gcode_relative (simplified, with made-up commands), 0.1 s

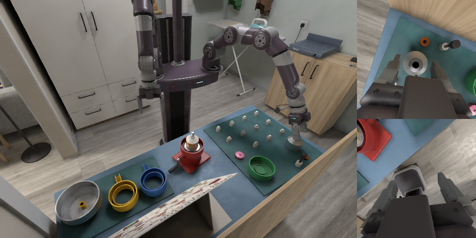R 310 -243 211, 14 -3 -99, -21 -98 0, 94. L 591 430 110, 40 19 -90, 42 -91 0, 70. Base. Camera 1025 -317 740, -74 21 -64, 29 96 -1

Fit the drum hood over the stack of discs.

T2 G91 G1 X-0.2 Y-0.5 Z-7.1 A0.0 B0.0 C0.0 S94.0
